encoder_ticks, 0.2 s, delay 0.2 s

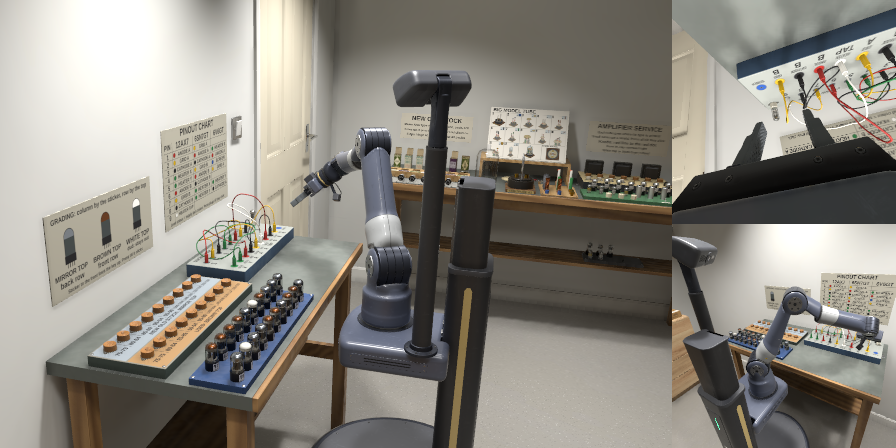R joints 61 36 71 50 57 -82, 468 -442 172, 74 -2 -67, 2 100 0, 54. Torso joints 378. Base. Camera -168 1675 767, 21 -93 -29, -97 -23 3
2742,2452,2856,2615,2694,1110,54,378,0,0,2048

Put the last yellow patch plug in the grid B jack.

2773,2419,2860,2646,2734,1091,71,378,0,0,2048
